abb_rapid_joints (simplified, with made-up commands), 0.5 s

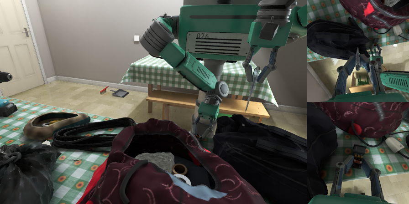R joints 89 -8 50 106 39 95 145, 451 -13 27, 79 -20 -58, -24 -97 0, 24. L joints 122 19 64 90 -59 -77 61, 519 107 289, 0 0 -100, 0 -100 0, 11. Torso joints 322. Base. Camera 1013 -6 421, -85 -30 -43, -33 94 1
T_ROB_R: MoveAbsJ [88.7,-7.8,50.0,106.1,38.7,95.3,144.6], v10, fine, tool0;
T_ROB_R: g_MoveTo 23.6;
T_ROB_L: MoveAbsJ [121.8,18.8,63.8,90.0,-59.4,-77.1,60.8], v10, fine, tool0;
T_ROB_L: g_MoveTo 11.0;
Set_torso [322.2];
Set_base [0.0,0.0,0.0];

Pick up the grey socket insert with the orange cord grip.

T_ROB_R: MoveAbsJ [96.7,-2.0,49.0,117.0,33.1,89.8,140.9], v100, fine, tool0;
T_ROB_R: g_MoveTo 0.0;
T_ROB_L: MoveAbsJ [119.8,4.5,66.2,82.4,-56.9,-75.6,67.4], v300, fine, tool0;
T_ROB_L: g_MoveTo 0.0;
Set_base [0.0,-0.2,0.0];
